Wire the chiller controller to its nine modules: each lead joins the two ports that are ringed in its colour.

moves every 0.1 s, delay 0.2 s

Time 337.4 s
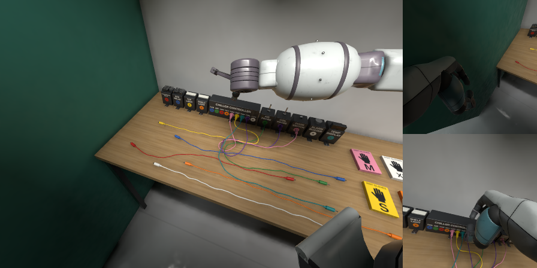C547 R543599403499594534550472582006t524540633i526578636m509554593e640540328 L363557277522598495561483423006t524461633i526422635m509446593e351539151 E473547

R485458494500482491500
R485458493500483491500e502487497
R487466495500486492500
R491475498501490495500
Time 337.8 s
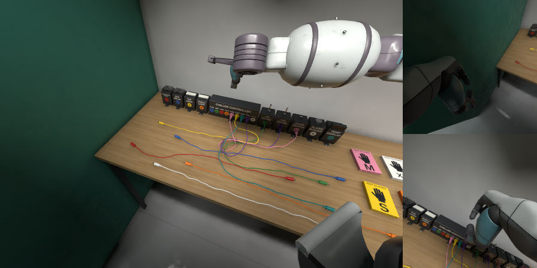C547 R537582400503594533524467591006t524540633i526578636m509554593e641536327 L363557277521598495561483423006t524461633i526422635m509446593e350539151 E473547

R495488499500494497500
hold
hold
hold
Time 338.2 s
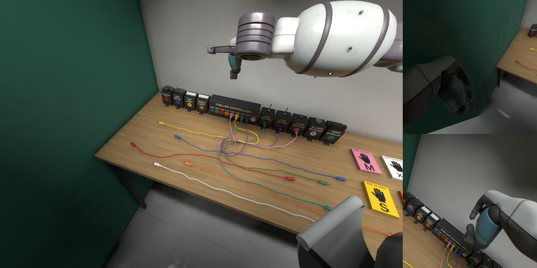C547 R535575399505594534513466593006t524540633i526578636m509554593e641534327 L363557277521598495561483423006t524461633i526422635m509446593e351539151 E473547

hold
B499498496
B496493490
B492488482
B489483474
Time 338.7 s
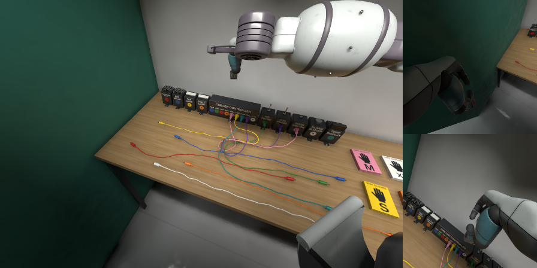C547 R535575400505594534513466593006t524540633i526578636m509554593e642534327 L363558277522597495561482423006t524461633i526422635m509446593e352539151 E473547

R505500500 B486478467
B484474461
B481470455
B479468450
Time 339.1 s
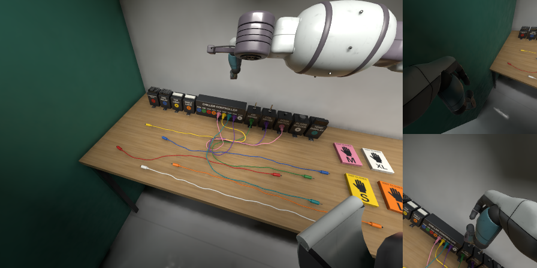C547 R535575400505594534513466593006t524540633i526578636m509554593e645534324 L363557277522597495561482422006t524461633i526422635m509446593e352539154 E473547

B477466447
B476464444
B475462442
B475462441
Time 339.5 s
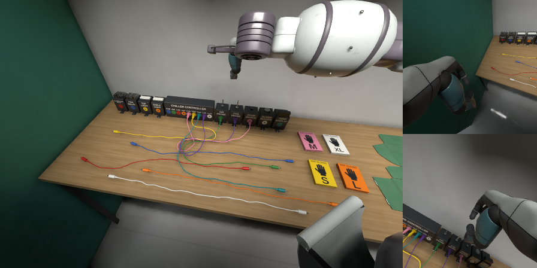C547 R535575399505594534513466593006t524540633i526578636m509554593e642534326 L363557277522597495561482423006t524461633i526422635m509446593e351539151 E473547

B475462441
B475463443
B476465445
B478467449
